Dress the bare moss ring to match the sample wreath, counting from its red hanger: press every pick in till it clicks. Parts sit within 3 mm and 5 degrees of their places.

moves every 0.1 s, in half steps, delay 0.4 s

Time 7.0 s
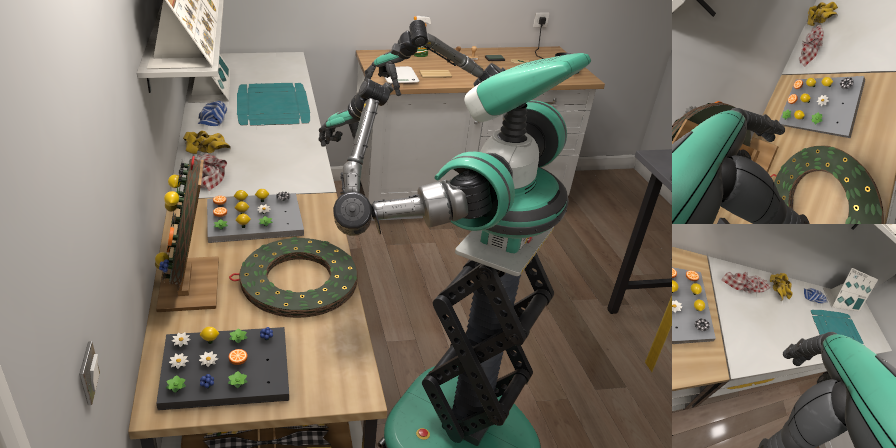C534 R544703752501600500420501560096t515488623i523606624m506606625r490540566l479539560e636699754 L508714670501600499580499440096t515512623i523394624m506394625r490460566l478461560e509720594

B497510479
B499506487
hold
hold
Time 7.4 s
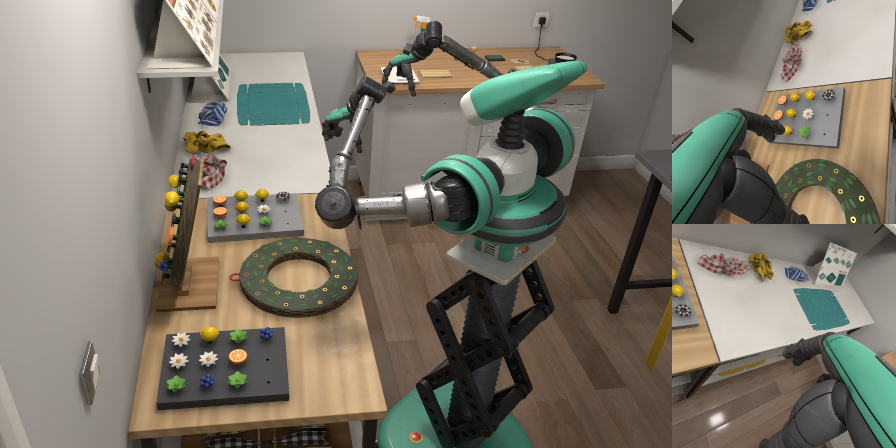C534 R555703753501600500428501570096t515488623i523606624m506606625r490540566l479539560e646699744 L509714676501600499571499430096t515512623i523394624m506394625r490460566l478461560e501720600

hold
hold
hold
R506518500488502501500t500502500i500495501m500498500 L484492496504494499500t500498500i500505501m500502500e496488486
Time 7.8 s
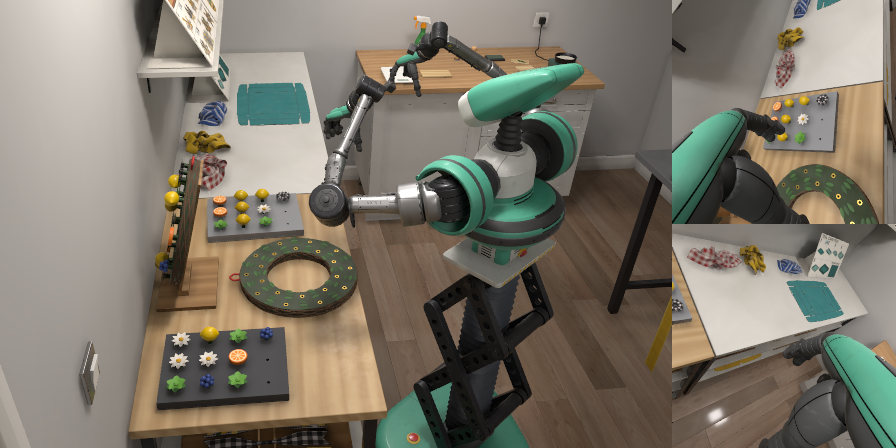C534 R558703753501600500431501572096t515488623i523606624m506606625r490540566l479539560e648699742 L510714678501600499569499428096t515512623i523394624m506394625r490460566l478461560e499720601

R515542502471506501500t500507501i500490501m500493500 L467482494506488498500t500493501i500510501m500507500e495472472
R527566507453512502500t500512501i500486501m500488500 L448472491509482496500t500489501i501514501m500512500e493464458
R535576505443514503500t500514501i501488500m500488500 L437464490513478495500t500486501i501512500m500512500e495456450
R540582504437518504500t500512500i501490500m500488500 L431466483515476494500t500488500i500509500m500512500e498458445
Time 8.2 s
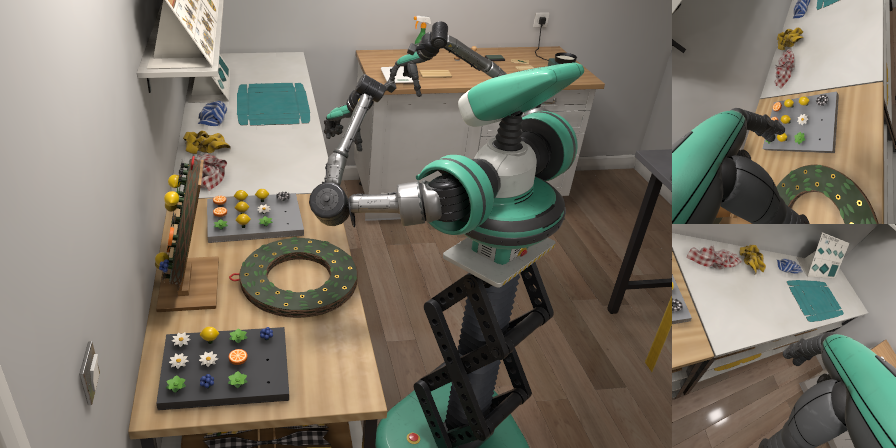C534 R558703753501600499430501572096t515488623i523605624m506606625r490540566l479539560e648699742 L510714678501600499569499428096t515512623i523395624m506394625r490460566l478461560e499720600

R541570500436520507500t500504500i500496500m500495500 L430462479515474494500t500495500i500504500m500505500e501460448
R541562498436522507500t500504500i500498500m500495500 L429466473515474494500t500495500i500503500m500505500
R541552498437524506500t500504500m500499500 L430468469513474495500t500496500i500501500m500501500l501500499
R539544498439526506500t500511500i500496500m500496500r500500498l500500498 L429470467513476495500t500490500i500504500m500504500r500500498l501500498
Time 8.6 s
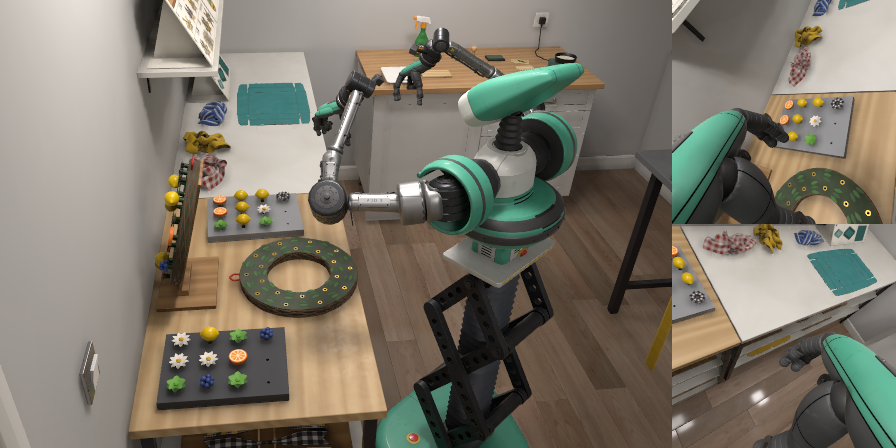C534 R563717753498594466436525573075t515502625i524589626m506593625r490540566l479539560e656708743 L499708677504600507579501438075t515499625i524411626m506407625r490460566l478461560e498711591

R539538498439528506500t500501500i500499500m500499500r500500499l501500500 L431470466513476495500t500499500i500501500m500501500r500500499l501500500
R534528497442528507500m500498500 L432472462513476495500m500502500r500500501
R532522498442530507500r500500501l500500501 L434474460513476493500r500500501l500500501
R529514499444532506500 L434476455513474493500i500499500
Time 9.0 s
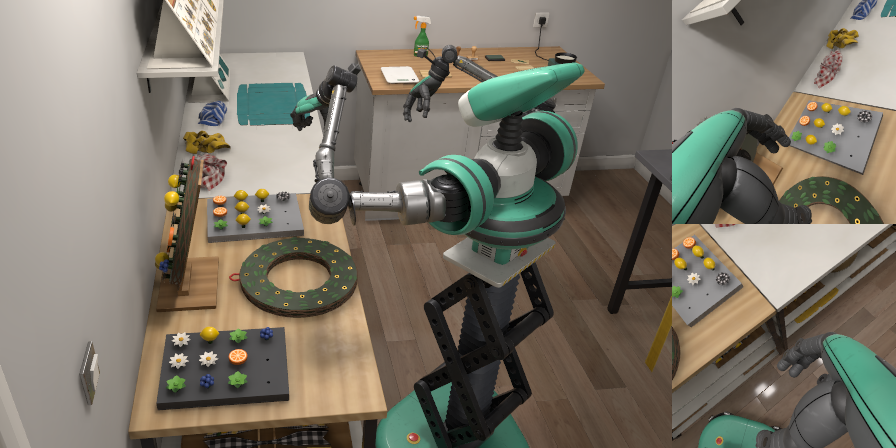C534 R571728751485570430446553565064t515508624i524586626m506588625r490540566l479539560e668715741 L484701672506598517589503454064t515492624i524414626m506412625r490460566l479461560e499708584

R523510502444532506500 L436478453513476495500
R515504502444534508500 L437480450513476495500
R509502504446534508500 L437482448513476493500e506490474
R502500501448534507500 L441484447513476493500
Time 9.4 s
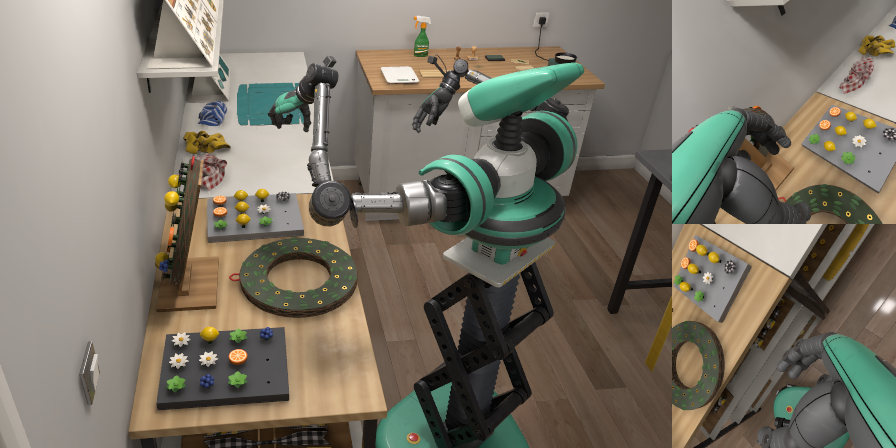C534 R577733750465535413455575548062t515508624i524585626m506586625r490540566l479539560e679719737 L470696665508596527595501470061t515491624i524415626m506414625r490460566l479461560e499707580

R494500502448536507500 L442484445513476495500
R485498500448536507500 L444488444513476493500
R479500497450536505500 L446490444513478493500
R469504492450536505500 L448492443513478493500
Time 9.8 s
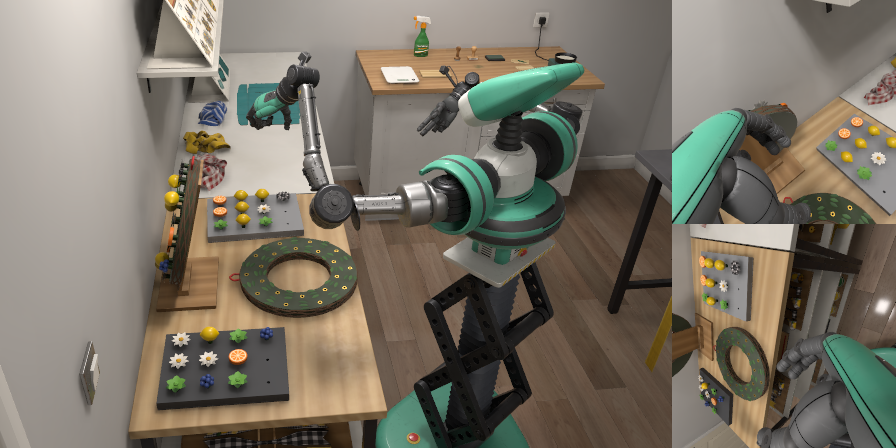C534 R579732750443499418460587527063t515508624i524585626m506585625r490540566l478539560e688718733 L457692655507593537599498486062t515491624i524415626m506414625r490460566l479461560e500706575

R463506487450536505500 L449494441513478493500
R458510482451536503500 L451498440513478493500
R455512477451536501500 L453498440511478493500
R453516469450536499500 L456500441511480493500
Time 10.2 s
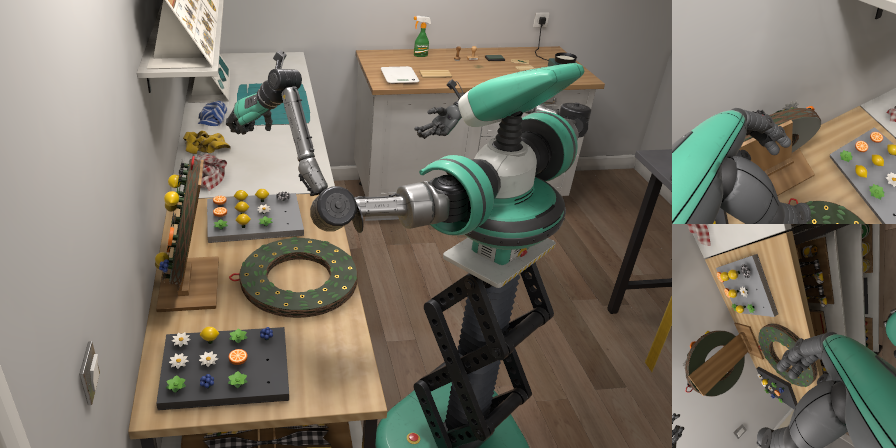C534 R575731751425469441460591504063t515508624i524585626m506585625r490540566l478539560e693717730 L445689644505588546600493502062t515491624i524415626m506414625r490460566l479461560e501706572

R452516465450536497500 L456502443511480493500
R452516461451534494500 L458506443511480493500
R455516456450534492500 L461506444511480493500
R461516454452534490500 L463508446511482493500
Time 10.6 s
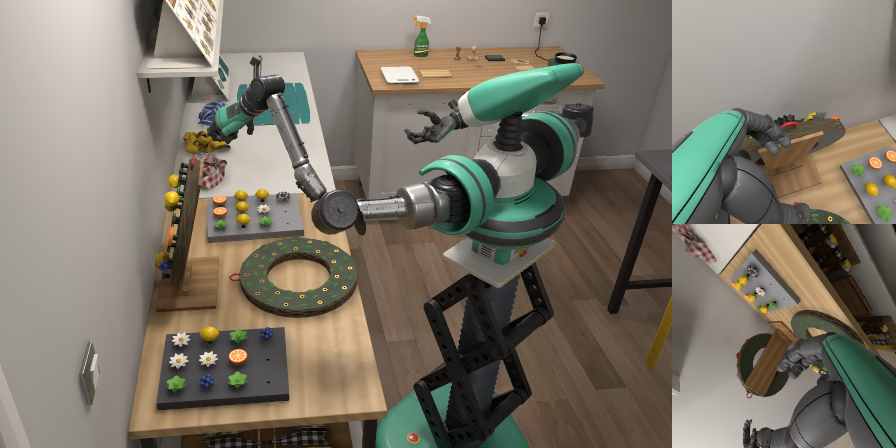C534 R566733749415453477456588483063t515508624i524585626m506585625r490540566l478539560e694718729 L435688632503584554598487516062t515491624i524415626m506414625r490460566l479461560e502705569

R466512457451534488500 L465510447510482491500
R472512464453534486500e466500519 L466512449510482491500
R478516471452534484500e466506519 L466512451511482493500
R488522476454534481500 L469512454511482493500
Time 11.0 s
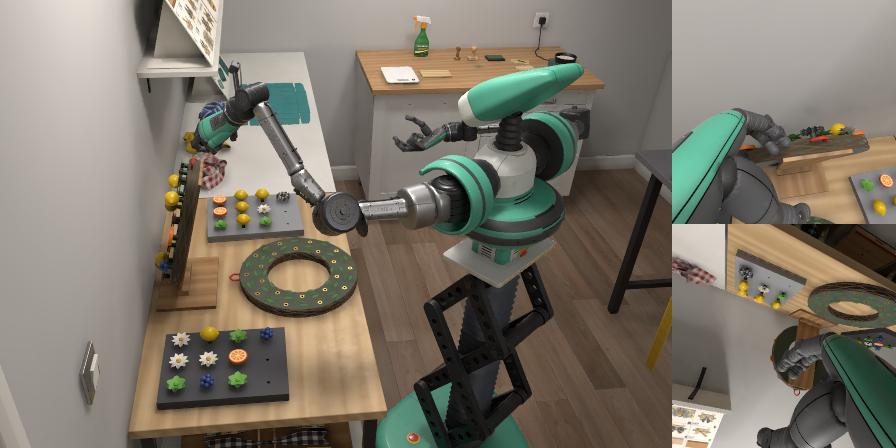C534 R556736742412455515453580464063t515508624i524585626m506585625r490540566l478539560e691721730 L426689621499579561594480528062t515491624i524415626m506414625r490460566l479461560e503705566

R492516486454534481500 L472514456509484494500
R497516495453534479500 L473516460509484494500
R501516504453536479500 L473518462507486494500
R505514511454538481500 L474518465507486494500
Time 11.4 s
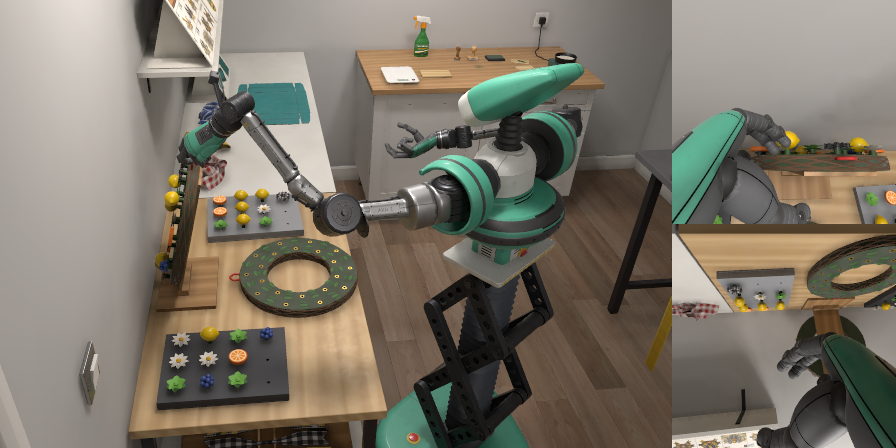C534 R551741736416475548450571450063t515508624i524585626m506585625r490540566l478539560e684722734 L419691611496575566588472537062t515491624i524415626m506414625r490460566l479461560e504705565

R507512517452538482500 L475518469507486494500
R509510520452538482500 L476518471507486494500
R514508521450538482500 L476518473507488496500
R516504521450538484500 L477516477505488497500
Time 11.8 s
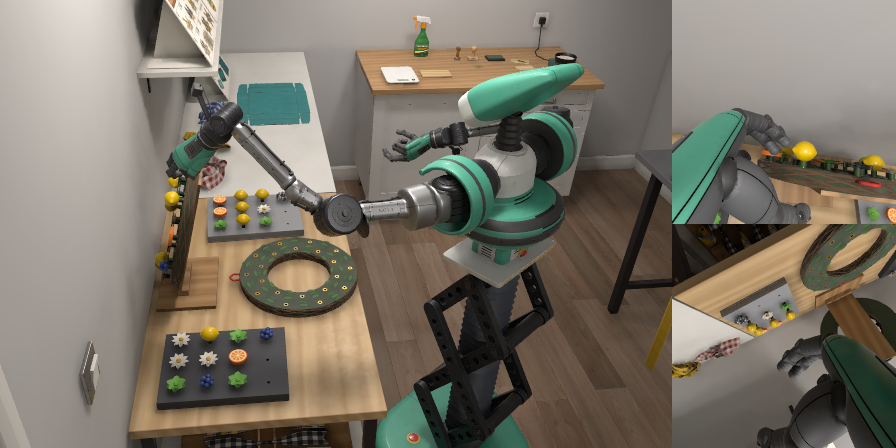C534 R551745736430507571446560441063t515508624i524585626m506585625r490540566l478539560e676723737 L413695603492571570582465545062t515491624i524415626m506414625r490460566l479461560e504705566

R517500518449538487500 L478518479505488497500
R517498516447536487500 L479518483503488495500
R518494514445534488500 L481518484503490497500
R519490509443532488500 L482516486503490497500
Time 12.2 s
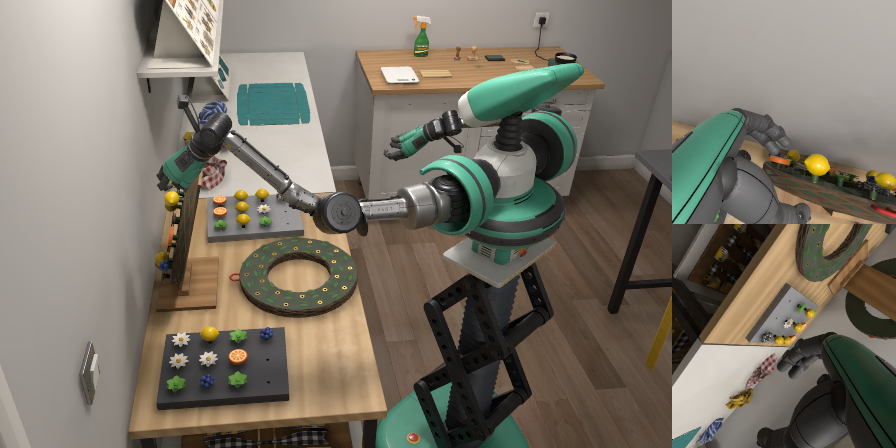C534 R554749741454541579436546438063t515508624i524585626m506585625r490540566l478539560e670723739 L408698597488567573577459550062t515491624i524415626m506414625r490460566l479461560e503704567

R520484505443532488500 L482518488503490497500
R521478501441528489500 L481516491501490498500
R522476498440526491500 L481516492501490498500
R524470496440524491500e502488501 L486514493501492498500
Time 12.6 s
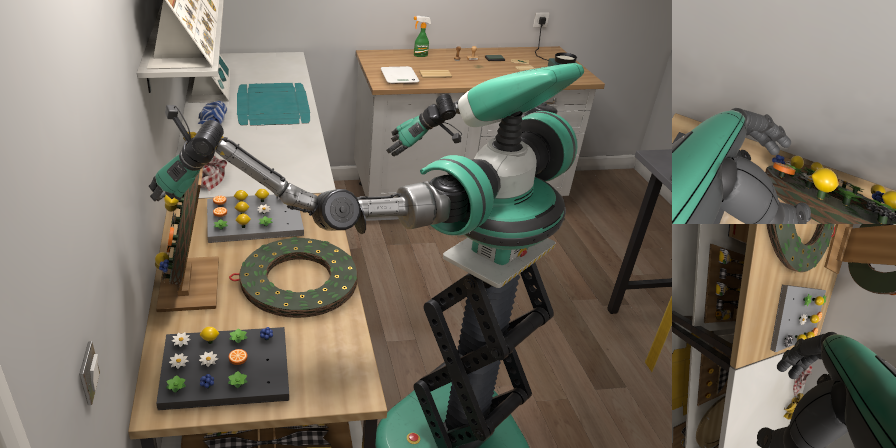C534 R559750743477572566424530442063t515508624i524585626m506585625r490540566l478539560e667721740 L403702594485566574572456554062t515491624i524415626m506414625r490460566l479461560e502703569

R526468495440520491500 L488514495501494498500
R523468494448514493500 L491510496
R517476495462510496500 L493506498500496500500
R509486496481504497500
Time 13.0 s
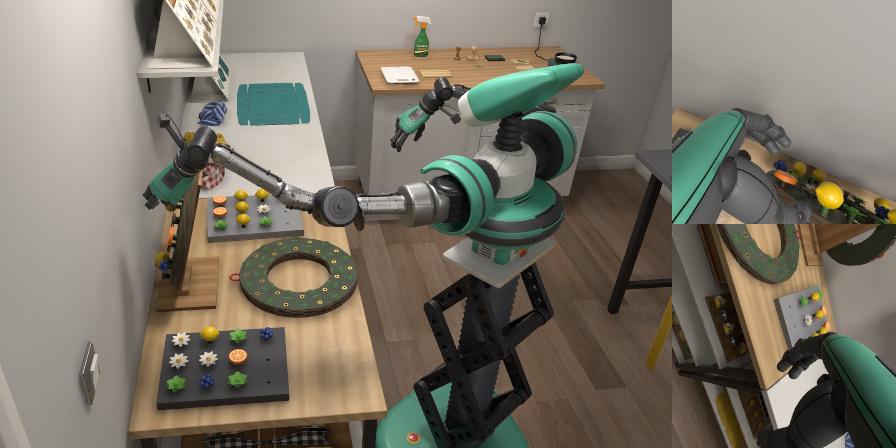C534 R564746742494594533415512449063t515508624i524585626m506585625r490540566l478539560e666720741 L399706592481565574567453558062t515491624i524415626m506414625r490460566l479461560e502702572

R504494499493502498500
L499500498
R500500500500500500500
hold
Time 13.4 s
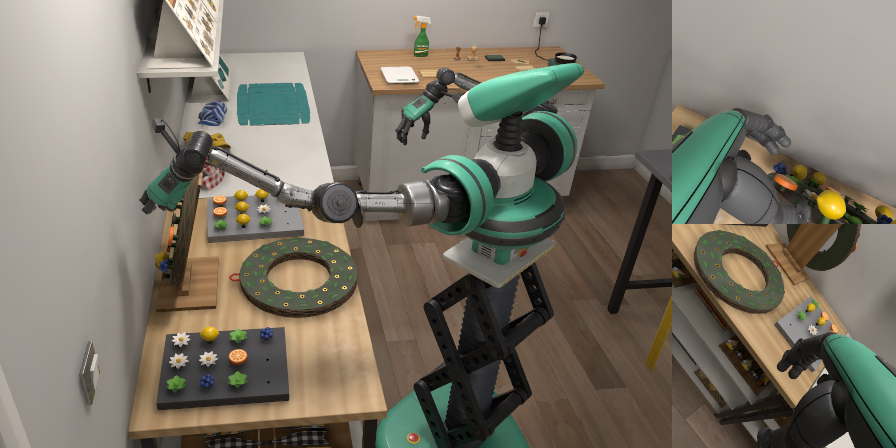C534 R568740740499600501410500455063t515508624i524585626m506585625r490540566l478539560e667719741 L398707591480565573565452560062t515491624i524415626m506414625r490460566l479461560e501701573

L509500496494506500500
L518500491486514502500
L531500484478520502500
L538500478474524503500
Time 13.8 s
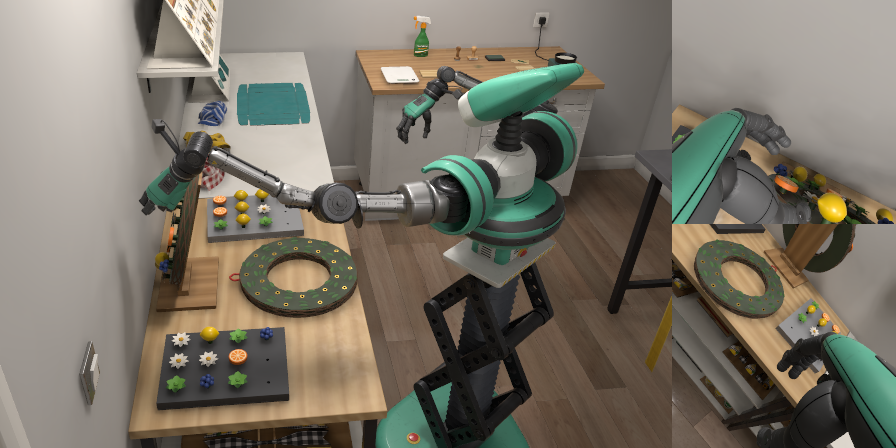C534 R568740739500600500410500455063t515508624i524585626m506585625r490540566l478539560e667719741 L397708591479565573564453560062t515491624i524415626m506414625r490460566l479461560e501701573

L541502477469526502500
L542504479470526504500
L543506483470526504500
L542508485472526503500
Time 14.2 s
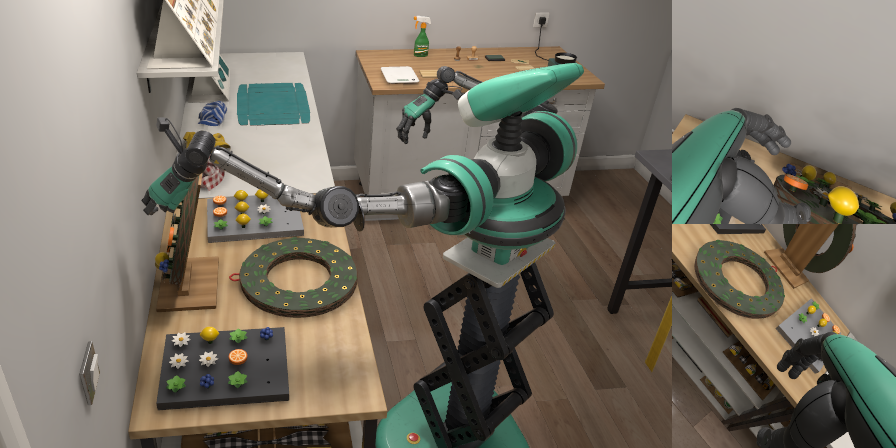C534 R568740740500600500410500455063t515508624i524585626m506585625r490540566l478539560e667719741 L402708589486573567571460558062t515491624i524415626m506414625r490460566l479461560e503704568

L541514491472524503500
L540520496472524503500
L541526500472524503500
L542530503474526503500
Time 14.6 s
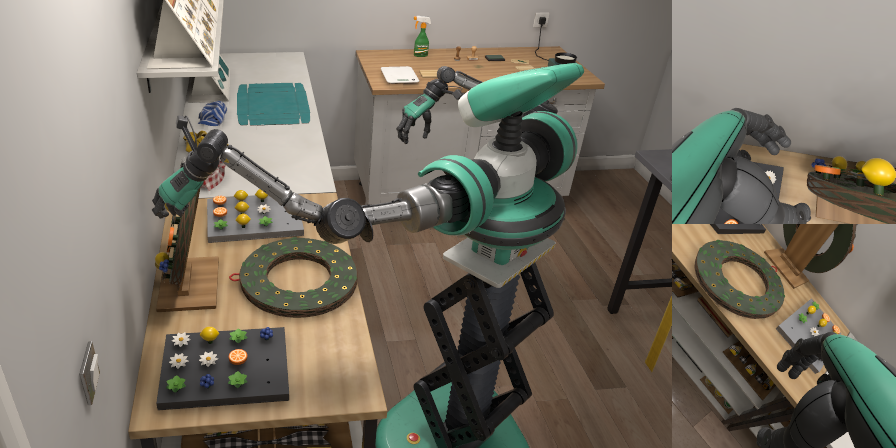C534 R568740739500600500410500455063t515508624i524585626m506585625r490540566l478539560e667719741 L411710584494585552582474551062t515491624i524415626m506414625r490460566l479461560e507707558

L545536505474524503500
L547540504476524502500
L552540503476524502500
L554538500474524503500e548474461
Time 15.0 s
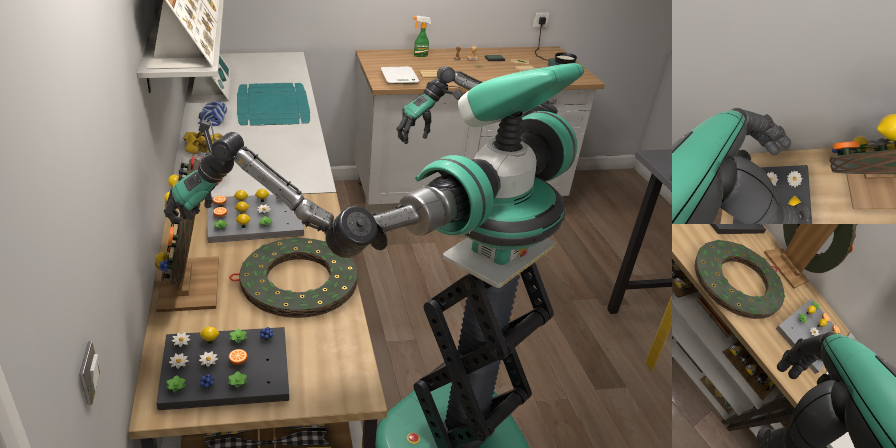C534 R568740739500600500410500455063t515508624i524585626m506585625r490540566l478539560e667719741 L419715582499594534590486540062t515491624i524415626m506414625r490460566l479461560e515705547

L552532501476522502500e541482468
L548526500480518503500
L537518501484514502500
L527512501487510499500
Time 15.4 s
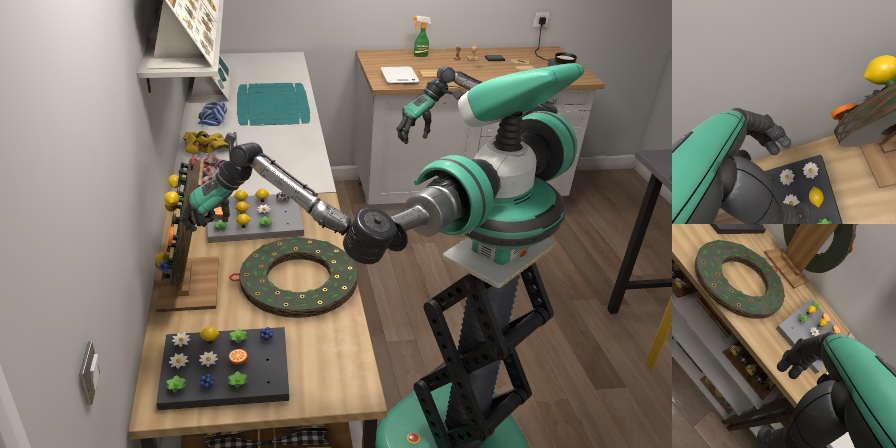C534 R568740739500600500410500455063t515508624i524585626m506585625r490540566l478539560e667719741 L430724582501599516596495526062t515491624i524415626m506414625r490460566l479461560e525700538

L513504503494506500500
L504502501
hold
hold
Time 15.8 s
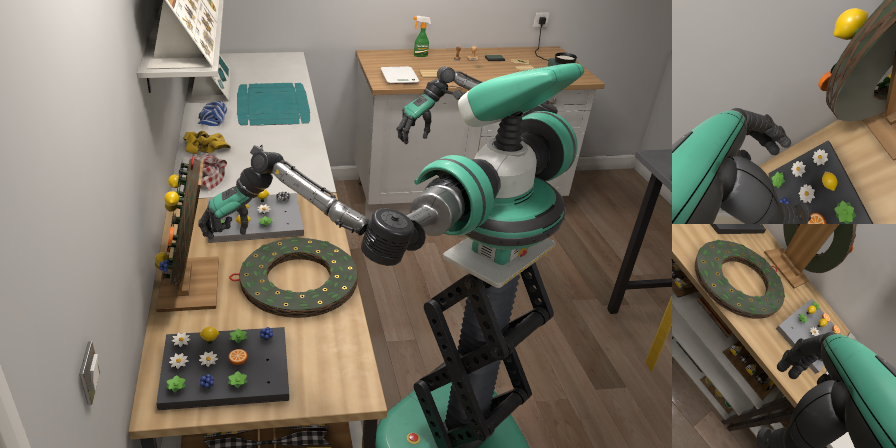C534 R568740739500600500410500455063t515508624i524585626m506585625r490540566l478539560e667719741 L438729582500600502599500515062t515491624i524415626m506414625r490460566l479461560e531697533

hold
L500498500
hold
L498496501
hold
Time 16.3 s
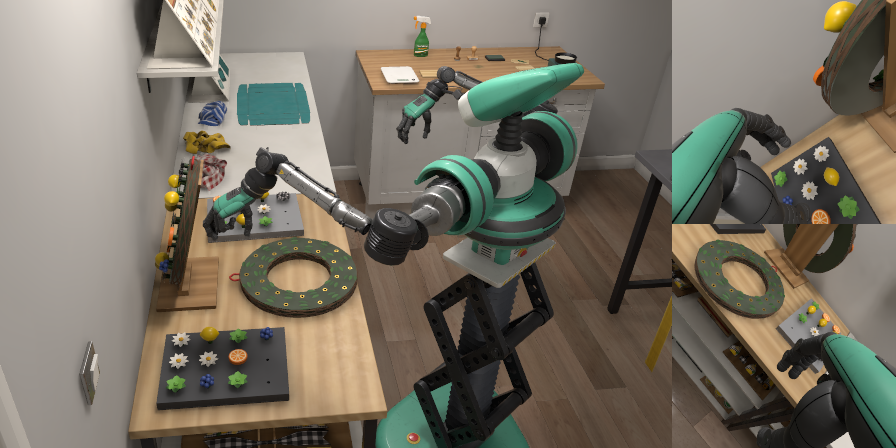C534 R568740739500600500410500455063t515508624i524585626m506585625r490540566l478539560e667719741 L440729582500600501599500513062t515491624i524415626m506414625r490460566l479461560e531696533

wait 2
B499500504
B496498518
B493496536
B490495552
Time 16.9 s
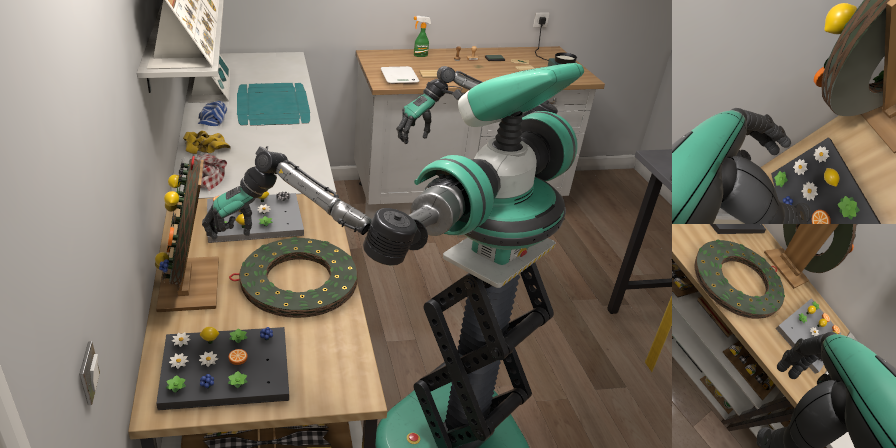C534 R568740739500600500410500455063t515508624i524585626m506585625r490540566l478539560e667719741 L439729582500600501599500513062t515491624i524415626m506414625r490460566l479461560e531697533

B487494561
L503498497500500500500 B486493564
B488494559
B491495547
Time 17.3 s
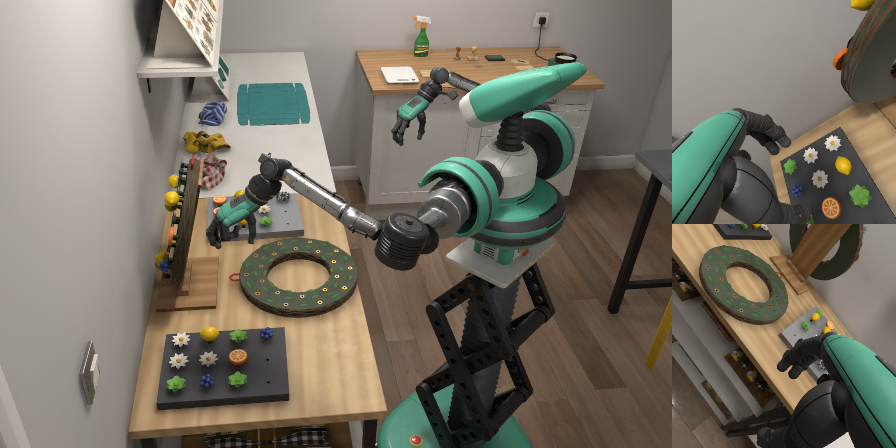C534 R561740734500600500415500448063t515508624i524585626m506585625r490540566l478539560e659719744 L446729566500600500598500522062t515491624i524415626m506414625r490460566l479461560e542697525

B495497529
B499500515
B505505518
B511510534
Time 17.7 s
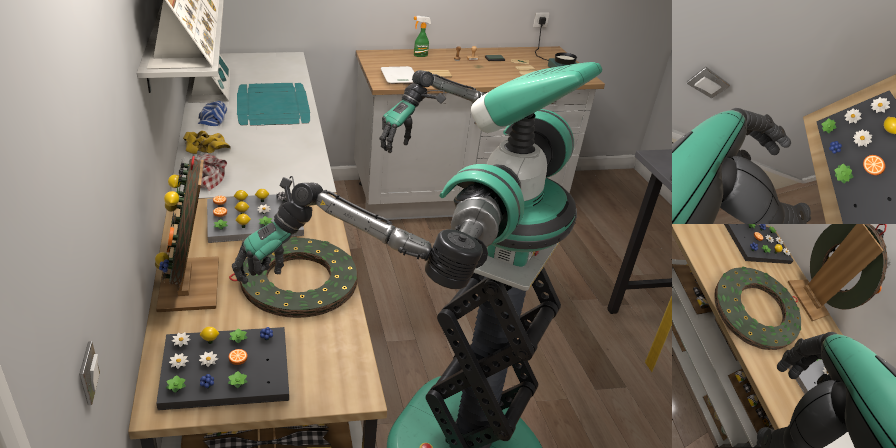C534 R551740722500600500425500434063t515508624i524585626m506585625r490540566l478539560e645719748 L465729537500600501593500537062t515491624i524415626m506414625r490460566l479461560e566697513

B516516550
B519519560
B520520563
B518518559
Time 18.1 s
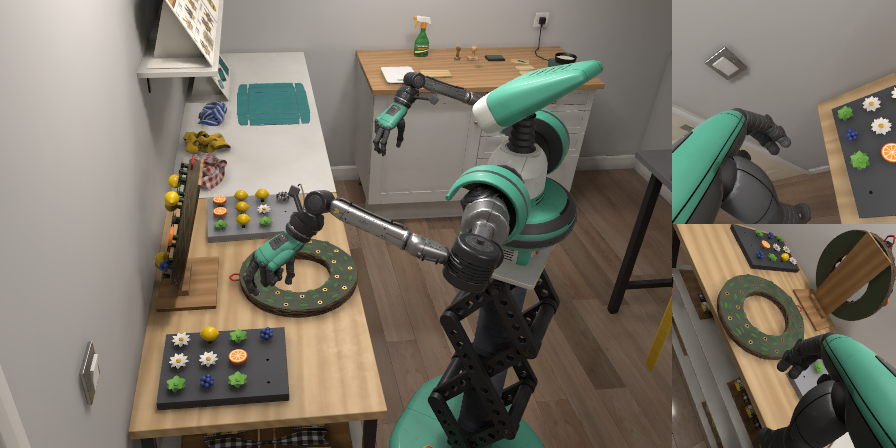C534 R542740717500600500429500429063t515508624i524585626m506585625r490540566l478539560e634719749 L470728527500600500590500544062t515491624i524415626m506414625r490460566l479461560e571697509

B514514546
B509508529
hold
hold
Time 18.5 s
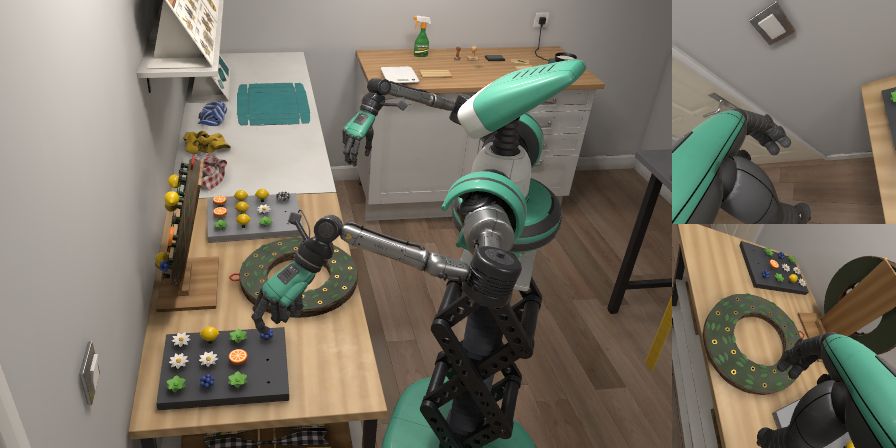C534 R516740698500600500442500418063t515508624i524585626m506585625r490540566l478539560e603719746 L477729498500600501581499558062t515491624i524415626m506414625r490460566l479461560e581697499

hold
hold
hold
hold
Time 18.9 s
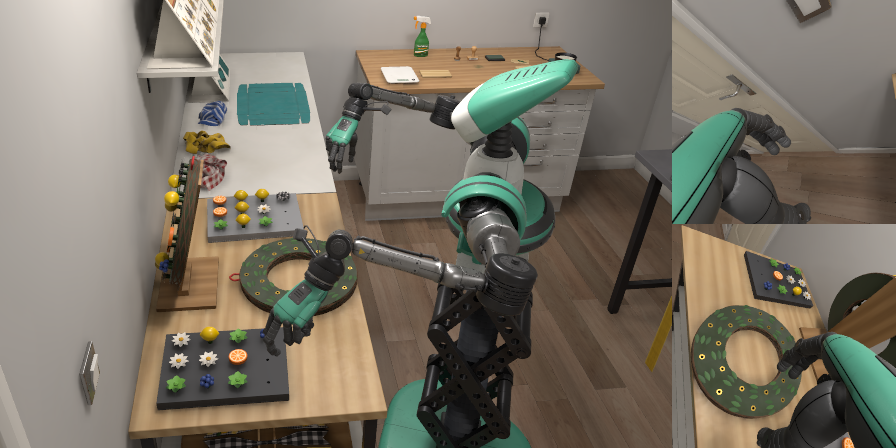C534 R510740692500600500446500416063t515508624i524585626m506585625r490540566l478539560e594719744 L481729490500600501578500562062t515491624i524415626m506414625r490460566l479461560e585697496

hold
hold
hold
R500506500e498512499 L501504502
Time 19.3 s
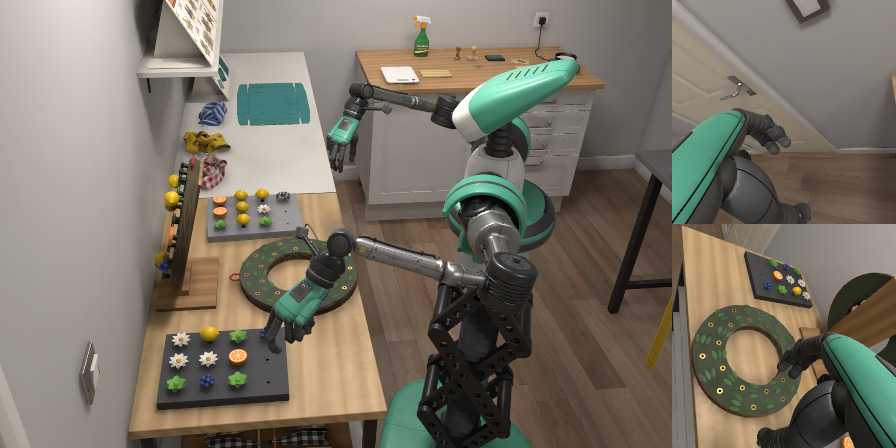C534 R510740692500600500446500416063t515508624i524585626m506585625r490540566l478539560e594719744 L481729490500600501578500562062t515491624i524415626m506414625r490460566l479461560e585697496

R500516500e495532497 L498516501e501508502
R500530500e493550496 L498532499e501516504
R498542501e491560496 L498542501e501524504
R498552501e493564498 L501550502e503528505
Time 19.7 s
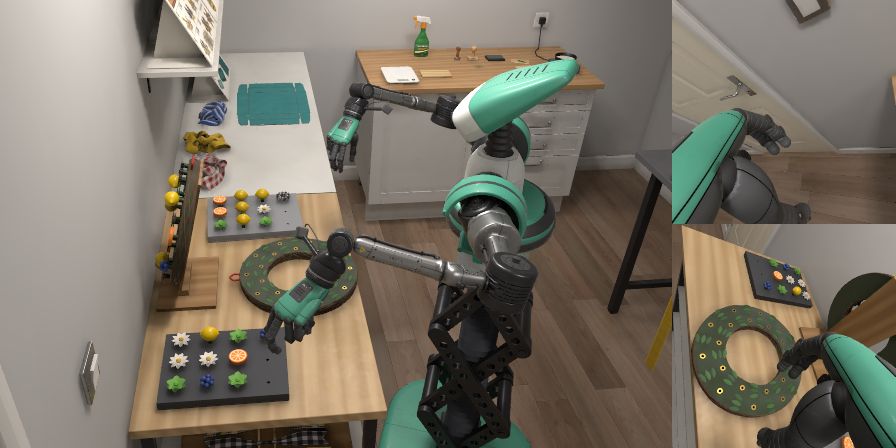C534 R511740692500600500446500416063t515508624i524585626m506585625r490540566l478539560e594720744 L481729491500600500578500562062t515491624i524415626m506414625r490460566l479461560e585697496

R500554500499500498500e493564498 L500552500e503532505
R500548500e494560500 L500546500e501534504
R500538500e492552500 L500538500500500500500e499534504
R500538500e494552502 L500538500e499532504
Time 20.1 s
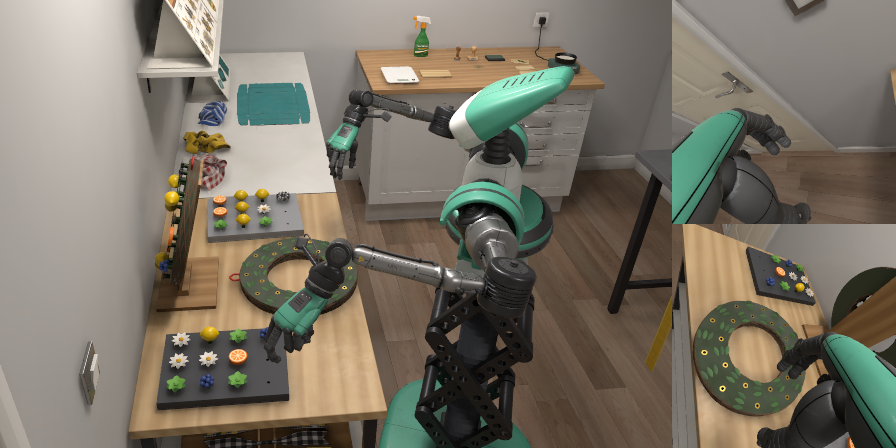C534 R510749692500600500446500416063t515508624i524585626m506585625r490540566l478539560e593731744 L481738491500600501578500562062t515491624i524415626m506414625r490460566l479461560e585701497

R500542500e494554502 L500542500e500532506
R500546500e494556502 L500542500e500534506
R500546500e492556502 L500544500e500536506
R500544500e492556502 L500544500e500536506
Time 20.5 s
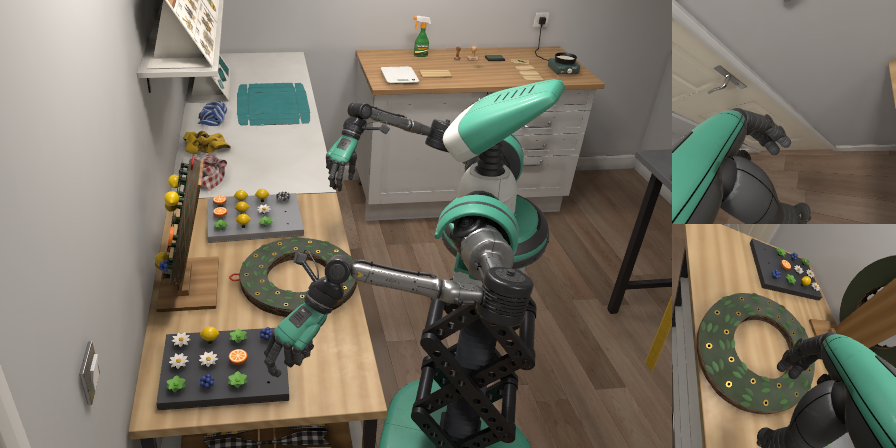C534 R510758692501600500446500416063t515508624i524585626m506585625r490540566l478539560e591743744 L481747491500600500578499562062t515491624i524415626m506414625r490460566l479461560e585708498

R500542500e492556502 L500544500499500498500e500536506
R500542500e492554502 L500540500e500534506
R500540500e492552502 L500538500e500532508
R500540500e493552504 L500540500e502532508
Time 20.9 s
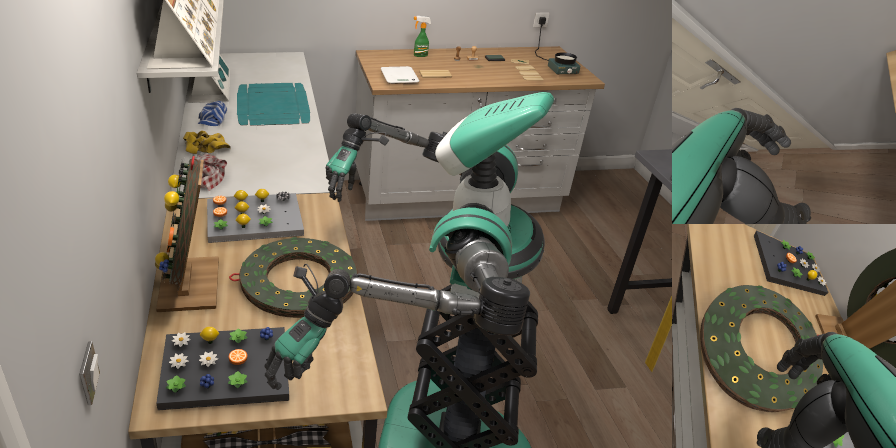C534 R510768693501600500446500416063t515508624i524585626m506585625r490540566l478539560e590754744 L481757491500600500578499562062t515491624i524415626m506414625r490460566l479461560e586715499

R502538499e491552504 L501540502e503534510
R502540499e490556503 L502540499e503536510
R500538500e488556503 L502538499501500502500e504536509
R502528499e486554502 L502528499e505534511
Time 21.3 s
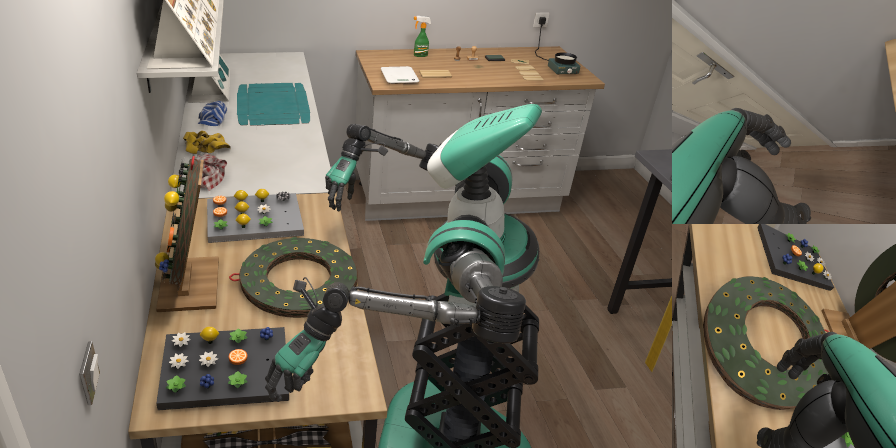C534 R510777692501600500446500416063t515508624i524585626m506585625r490540566l478539560e588765745 L481765491501600500578499562062t515491624i524415626m506414625r490460566l479461560e585722501

R502516499e486540502 L502516499e503524510
R502504499501500502500e491520498 L502504499
L502498499
hold
